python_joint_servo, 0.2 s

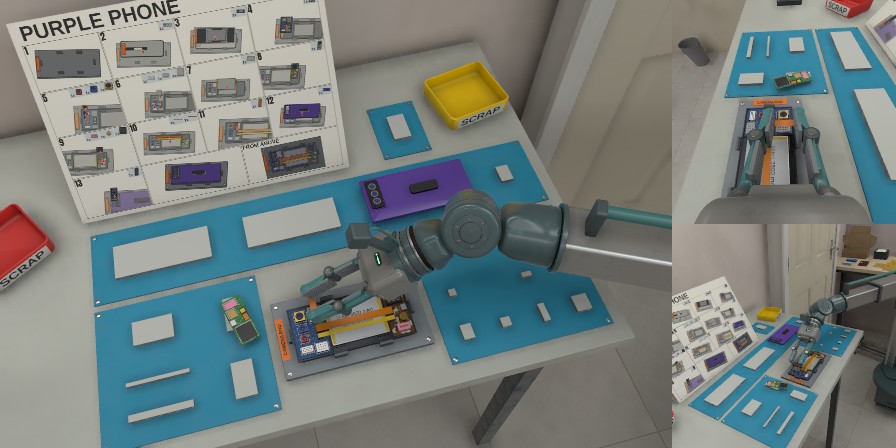R joints 28 89 188 173 39 -39 133, 974 -382 46, 87 -1 -50, 0 -100 0, 25. Torso joints 531. Base. Camera 1011 -22 813, -10 -52 -85, -97 24 -4
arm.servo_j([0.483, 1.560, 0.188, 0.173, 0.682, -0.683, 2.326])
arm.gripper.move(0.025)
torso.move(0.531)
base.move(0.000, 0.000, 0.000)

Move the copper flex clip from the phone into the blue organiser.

arm.servo_j([0.538, 1.556, 0.200, 0.186, 0.733, -0.717, 2.256])
arm.gripper.move(0.020)
